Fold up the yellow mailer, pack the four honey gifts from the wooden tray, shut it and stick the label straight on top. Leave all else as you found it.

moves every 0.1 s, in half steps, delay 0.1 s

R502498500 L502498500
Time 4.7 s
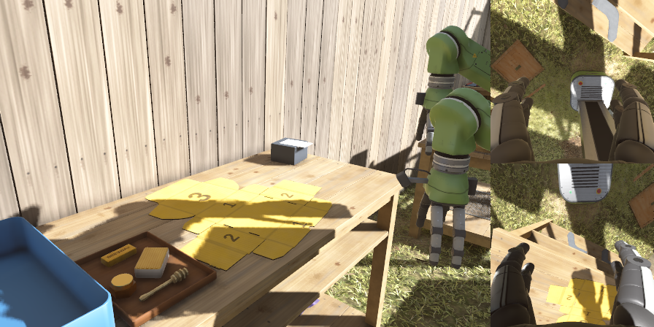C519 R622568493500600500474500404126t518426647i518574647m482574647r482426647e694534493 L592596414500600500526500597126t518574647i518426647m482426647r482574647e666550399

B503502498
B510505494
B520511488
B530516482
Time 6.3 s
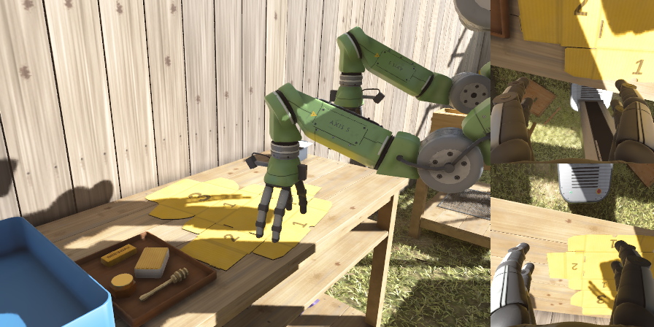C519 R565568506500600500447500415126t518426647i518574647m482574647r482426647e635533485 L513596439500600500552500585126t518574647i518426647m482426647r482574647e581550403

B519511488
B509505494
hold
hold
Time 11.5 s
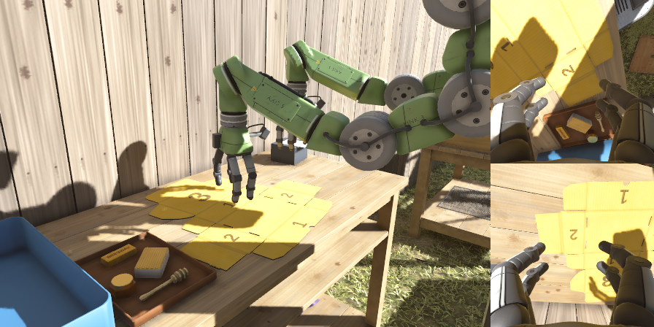C519 R533577528497600495447495416081t518452646i518549647m482549647r482451647e601536499 L489583455499600505532505405081t518549647i518451647m482451647r482549647e553544416

R484508510 L484492510502560500500
R486506510 L482490512502560500500e474488512
R488506510 L482490512502562500500e474484512
R490504508500500502500 L484490512502562502500e476482512
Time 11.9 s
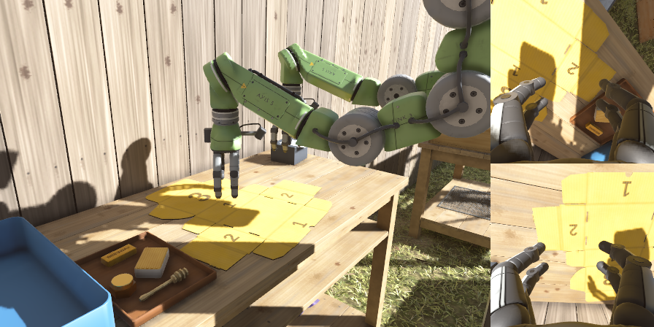C519 R529579530497600494446494416081t518452646i518549647m482549647r482451647e598536501 L485582457502600506488506401081t518549647i518451647m482451647r482549647e548542419

R492504506 L484492510502562502500e476484512
R494502506 L486490510502558502500e476488512
L492494506502536500500e484494508
L498496502500514500500
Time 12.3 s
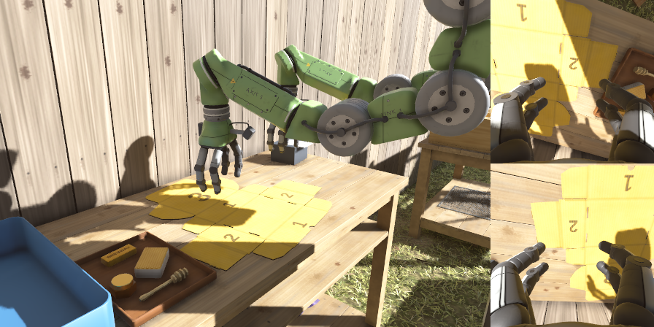C519 R527580532496600494446493416081t518452646i518549647m482549647r482451647e597536502 L481580460504600506448507415081t518549647i518451647m482451647r482549647e544539421

L502498500
R502498498
hold
hold
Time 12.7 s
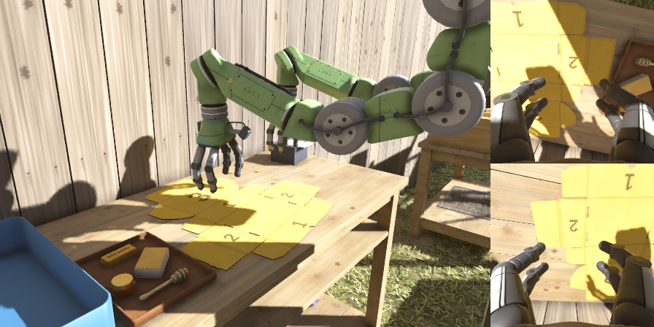C519 R527580532496600494446493416081t518452646i518549647m482549647r482451647e597536502 L481580460504600506446507416081t518549647i518451647m482451647r482549647e544539421

L502498498
hold
L504498498
R504498498
hold
L502498500
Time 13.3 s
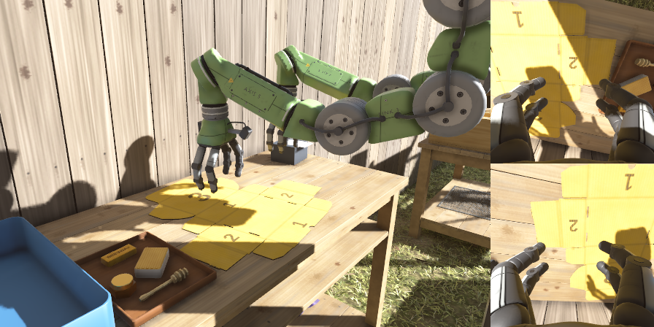C519 R527580531496600494446493416081t518452646i518549647m482549647r482451647e597536502 L482580460504600506446507416081t518549647i518451647m482451647r482549647e544539421

R502502500 L502502500
R502516500e496516502 L502516500e498516502
R502534500e498532502 L502534500e498534500
R502548500e498544502 L502548498e500546500
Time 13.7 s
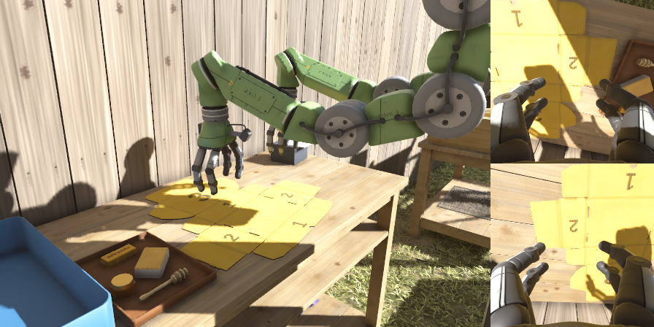C519 R527584531496600494446493416081t518452646i518549647m482549647r482451647e597539502 L482584460504600506446507416081t518549647i518451647m482451647r482549647e544543421

R502548500e498546502 L502548500e498546500
R502544498e498546502 L502544500e498546500
R502532498e496538502 L502530500e496538502
Re496522502 Le496522502
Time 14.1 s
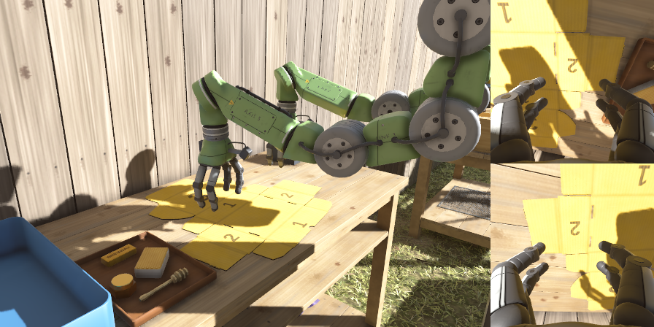C519 R527593531496600494446493416081t518452646i518549647m482549647r482451647e597549502 L482593460504600506446507416081t518549647i518451647m482451647r482549647e544552421

L502500498
hold
hold
hold
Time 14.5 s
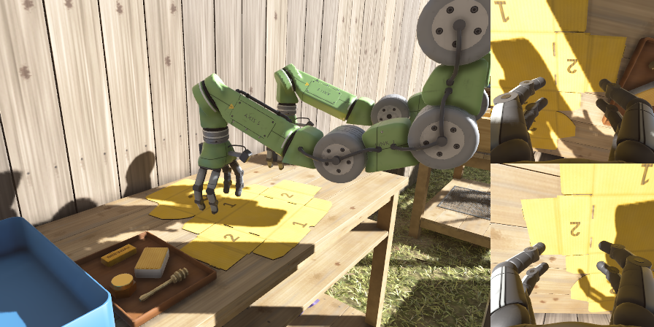C519 R527593531496600494446493416081t518452646i518549647m482549647r482451647e597550502 L482593460504600506446507416081t518549647i518451647m482451647r482549647e544553421

R502514498 L502512498
R504528496502500498500 L502526498498500502500
R506538494504500498500 L504538496496500504500
R504540494504500498500 L504540496496500504500
